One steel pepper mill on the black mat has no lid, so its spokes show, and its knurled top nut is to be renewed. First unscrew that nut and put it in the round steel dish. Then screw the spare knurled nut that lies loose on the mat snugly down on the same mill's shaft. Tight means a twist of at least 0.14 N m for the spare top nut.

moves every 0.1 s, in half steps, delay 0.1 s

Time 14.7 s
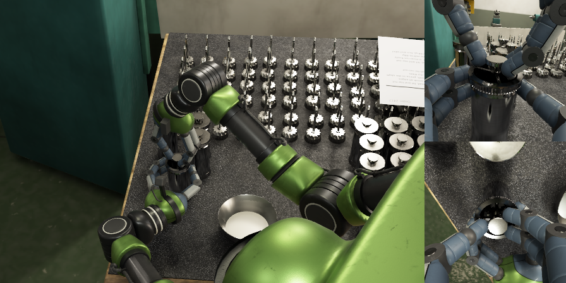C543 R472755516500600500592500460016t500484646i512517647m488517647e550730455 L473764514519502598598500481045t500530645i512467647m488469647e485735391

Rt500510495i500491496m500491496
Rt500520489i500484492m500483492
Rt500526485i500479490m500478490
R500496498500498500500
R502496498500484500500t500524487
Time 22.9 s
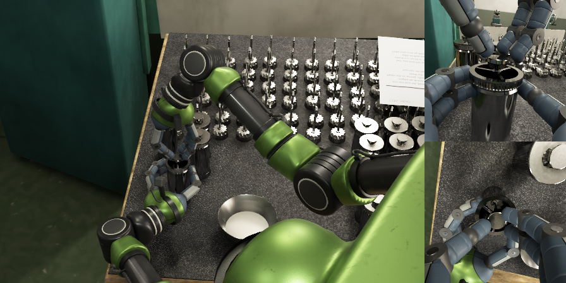C543 R472752515501600500599499512013t500486645i512515648m488518649e548726460 L472764513519502598598500481045t500531645i512467646m488470646e485736391

R498508500502604504500i500499499m500496498
R498516500502550504500m500498499
R500516498500476500500
R502510498500416500500
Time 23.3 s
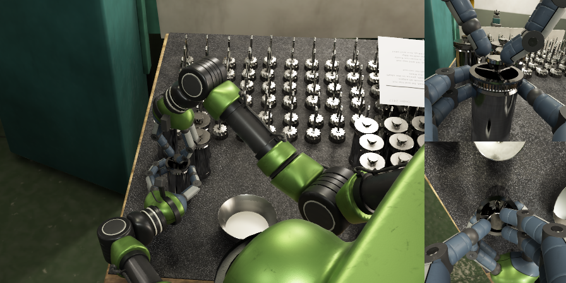C543 R472753515500600500592500461010t500486645i512514646m488514647e549729456 L472764513519502598598500481045t500531645i512467646m488470646e485736391

R502508498500376500500i500499500m500499500
R502508498500358500500
R500508498498350502500
R500508498498354502500i500499501
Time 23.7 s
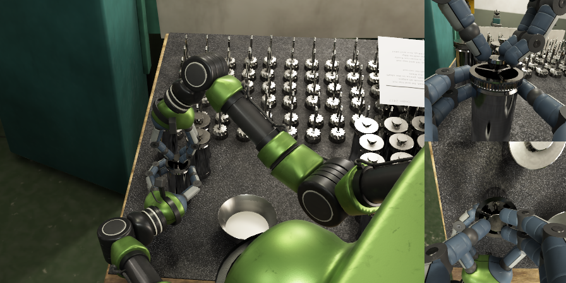C543 R472754515501600501597498523010t500486646i512513646m488513646e547723462 L472764513519502598598500481045t500531645i512468646m488470646e485736391

R500506498496392502500
hold
hold
R502508498498490502500
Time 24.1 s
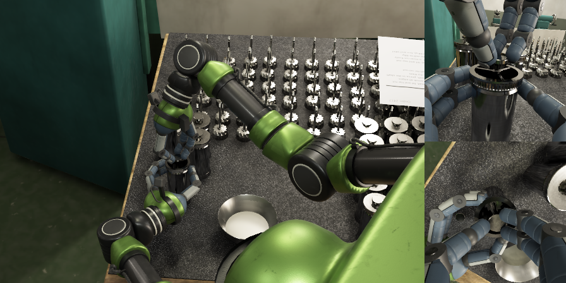C543 R472753515501600501572499570011t500485646i512513647m488513646e544716467 L472764513519502598598500481045t500531645i512467646m488470646e485736391

Rt500501500
Ri500499500
hold
R500500500t500502500
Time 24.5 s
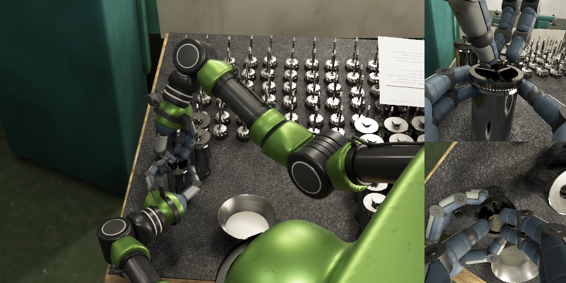C543 R472753515500600501569499572011t500485646i512513647m488513647e544716467 L472764513519502598598500481045t500531645i512467646m488470646e485736391

R500490498
R500486500500522500500
R500486500500566500500i500499499
R502490500500610500500
R502494498500634502500t500499500
